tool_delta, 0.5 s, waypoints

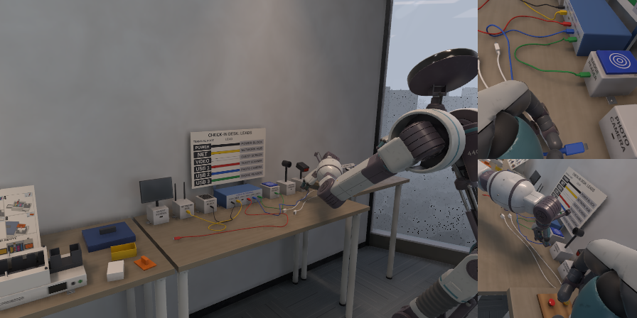R 944 340 1939, -18 98 7, -98 -18 5, 9, tips 24 37 133, 26 80 135, 8 54 93. L 441 550 1923, -11 77 63, 73 -37 58, 0, tips 24 -46 133, 29 -65 136, 9 -56 79. Base. Camera 1425, 0 18 98, 100 0 0

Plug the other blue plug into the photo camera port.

R501501499500500500499t500500500i500500500m500500500 L522471550502502497501t502490495i501511493m500500500 B500500500
